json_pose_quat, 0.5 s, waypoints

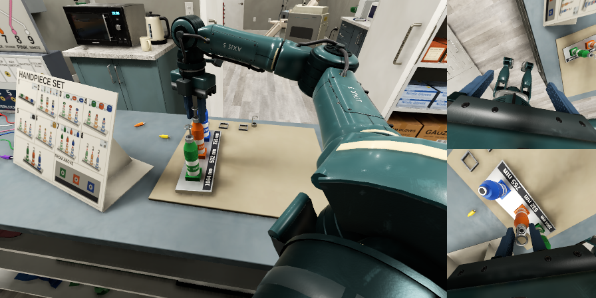R 497 -387 169, 0 0 -100, -98 -18 0, 31. L 352 7 401, 0 0 -100, 0 -100 0, 110. Base. Head -47 38. Camera 88 -63 454, 54 -58 -62, -73 -68 0
{"right": {"position": [0.497, -0.387, 0.169], "rotation": [0.003, -0.769, 0.640, 0.000], "gripper": 0.031}, "left": {"position": [0.352, 0.007, 0.401], "rotation": [0.000, 1.000, 0.000, 0.000], "gripper": 0.110}, "base": [0.000, 0.000, 0.000], "head": [-0.819, 0.664]}

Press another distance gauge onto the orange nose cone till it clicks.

{"right": {"position": [0.497, -0.387, 0.197]}}
